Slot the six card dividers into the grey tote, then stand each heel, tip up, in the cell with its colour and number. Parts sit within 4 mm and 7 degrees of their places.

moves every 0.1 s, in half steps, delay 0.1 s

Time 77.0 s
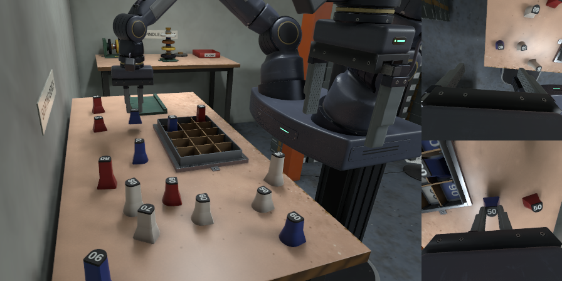C524 R454576467500600500403500475023e497472515 L550536346500600500465500594110e607444389

R572490416500572500500
R581496408497580501500
R584498407498580499500
R582498406500582500500
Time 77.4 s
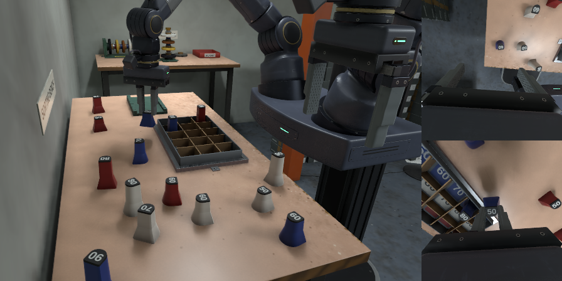C524 R469573450499600500403499524023e503466502 L550537346500600500465500594110e607444389

R582500404500584500500
R582500404498584499500
R575498414498576499500
R564498428500564500500
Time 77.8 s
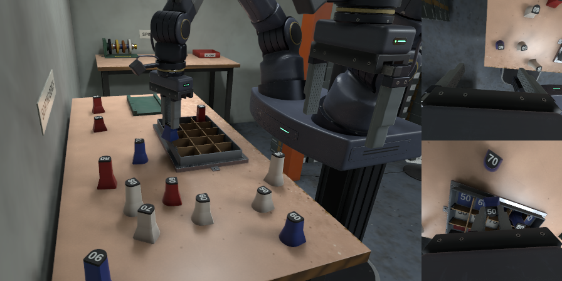C524 R487573429500600500435500576023e512463484 L550537346500600500465500594110e607444389

R542498452500544500500
R522498476498524499500
R509498492
hold
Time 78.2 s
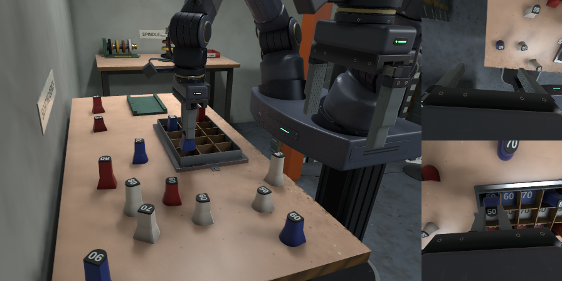C524 R497573418500600501465499594023e519463473 L550537346500600500465500594110e607444389

R501498503500500500500
hold
hold
R499504502
R499510502
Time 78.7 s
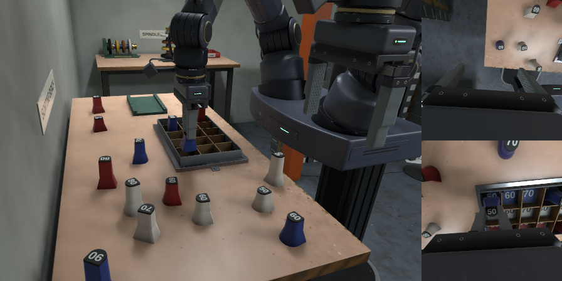C524 R497573418500600500466500594023e519463473 L550537346500600500465500594110e607444389

R499520502
R499526502
R499530502
R499528502
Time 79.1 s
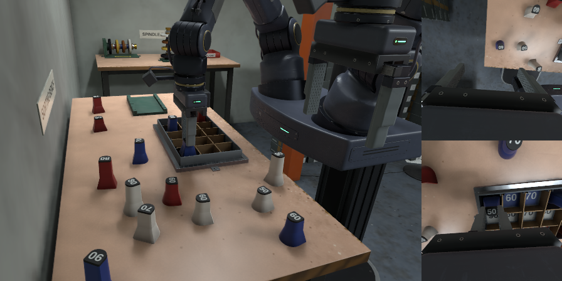C524 R497578418500600501466500594023e518465471 L550537346500600500465500594110e607444389

R501522503
R501514503499502502510
hold
R501502503500500500500
